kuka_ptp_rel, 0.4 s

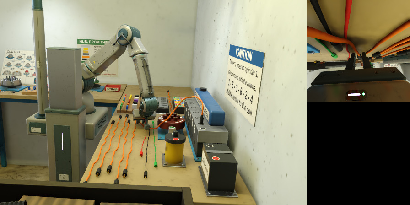R joints 102 42 -16 117 43 74 9, 29 -338 15, 72 28 -64, -36 93 0, 20. Torso joints 501. Base. Camera -1422 -523 512, 96 8 -26, 9 -99 4

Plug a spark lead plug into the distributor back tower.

PTP_REL {A1 -1.52, A2 -1.46, A3 0.64, A4 2.98, A5 1.32, A6 -1.88, A7 0.06}
SET_base({forward -0.1, left 0.0, turn_left -0.05})
